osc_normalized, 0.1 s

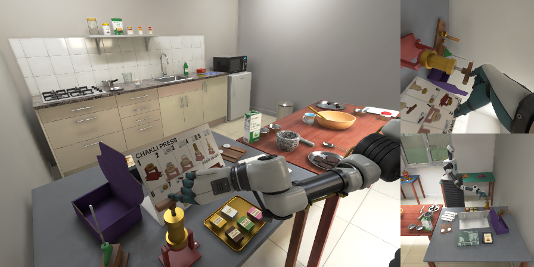R 652 -416 238, 29 -87 -41, 95 30 4, 67, tips 15 -9 124, 12 103 124, 6 43 74, -10 40 66, -22 39 60. Base. Camera 770 -4 594, -33 -85 -41, -93 38 -5

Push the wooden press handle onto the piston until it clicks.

[0.003, 0.000, 0.036, 0.000, 0.000, 0.000, -0.39, 0.000, 0.000, 0.000, 0.000, 0.000, 0.000, 0.000, 0.000, 0.000, 0.000, 0.000, 0.000, 0.000, 0.000, 0.000, 0.000, 0.000, 0.000]
